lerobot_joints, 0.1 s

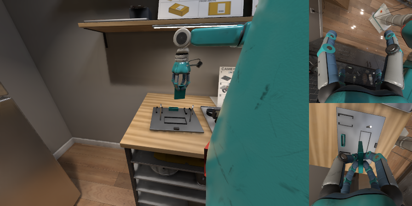R joints -6 80 3 106 79 -93 -72, 307 -561 209, -5 -4 -100, 9 100 -4, 12, tips 0 -12 122, 13 0 122, 0 14 122, -13 0 122. L joints 157 90 -123 91 -52 115 -63, 323 425 627, 0 0 -100, 0 -100 0, 126, tips 0 73 123, 73 0 123, 0 -73 123, -73 0 123. Torso joints 665. Base. Head -55 28. Camera 127 -74 388, 51 -72 -47, -82 -57 0
{"right_j1.pos": -6.2, "right_j2.pos": 80.5, "right_j3.pos": 2.6, "right_j4.pos": 105.8, "right_j5.pos": 78.6, "right_j6.pos": -92.5, "right_j7.pos": -71.6, "right_grip.pos": 10, "right_thumb_x.pos": 0.0, "right_thumb_y.pos": -12.2, "right_thumb_z.pos": 122.2, "right_index_x.pos": 13.5, "right_index_y.pos": 0.0, "right_index_z.pos": 122.4, "right_middle_x.pos": 0.0, "right_middle_y.pos": 13.6, "right_middle_z.pos": 122.4, "right_ring_x.pos": -12.8, "right_ring_y.pos": 0.0, "right_ring_z.pos": 122.1, "left_j1.pos": 157.1, "left_j2.pos": 89.9, "left_j3.pos": -122.6, "left_j4.pos": 91.0, "left_j5.pos": -52.5, "left_j6.pos": 115.1, "left_j7.pos": -63.0, "left_grip.pos": 100, "left_thumb_x.pos": 0.0, "left_thumb_y.pos": 72.7, "left_thumb_z.pos": 123.1, "left_index_x.pos": 72.8, "left_index_y.pos": 0.0, "left_index_z.pos": 123.1, "left_middle_x.pos": 0.0, "left_middle_y.pos": -72.8, "left_middle_z.pos": 123.1, "left_ring_x.pos": -72.8, "left_ring_y.pos": 0.0, "left_ring_z.pos": 123.1, "t1.pos": 665.5, "forward.pos": 0.0, "left.pos": 0.0, "turn_left.pos": 0.0, "pan.pos": -55.0, "tilt.pos": 28.1}

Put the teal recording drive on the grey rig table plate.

{"right_j1.pos": -2.3, "right_j2.pos": 76.6, "right_j3.pos": -1.5, "right_j4.pos": 95.6, "right_j5.pos": 76.2, "right_j6.pos": -89.1, "right_j7.pos": -75.9, "right_grip.pos": 0, "right_thumb_x.pos": 0.0, "right_thumb_y.pos": 6.8, "right_thumb_z.pos": 110.3, "right_index_x.pos": -15.5, "right_index_y.pos": 1.0, "right_index_z.pos": 101.4, "right_middle_x.pos": 2.0, "right_middle_y.pos": -15.4, "right_middle_z.pos": 101.4, "right_ring_x.pos": 14.2, "right_ring_y.pos": 1.0, "right_ring_z.pos": 103.1, "left_j1.pos": 157.1, "left_j2.pos": 89.9, "left_j3.pos": -122.6, "left_j4.pos": 90.9, "left_j5.pos": -52.5, "left_j6.pos": 115.1, "left_j7.pos": -63.1, "left_grip.pos": 100, "left_thumb_x.pos": 0.0, "left_thumb_y.pos": 72.7, "left_thumb_z.pos": 123.1, "left_index_x.pos": 72.8, "left_index_y.pos": 0.0, "left_index_z.pos": 123.1, "left_middle_x.pos": 0.0, "left_middle_y.pos": -72.8, "left_middle_z.pos": 123.1, "left_ring_x.pos": -72.8, "left_ring_y.pos": 0.0, "left_ring_z.pos": 123.1, "t1.pos": 665.4, "forward.pos": 0.9, "left.pos": 0.0, "turn_left.pos": 0.0, "pan.pos": -55.0, "tilt.pos": 28.1}
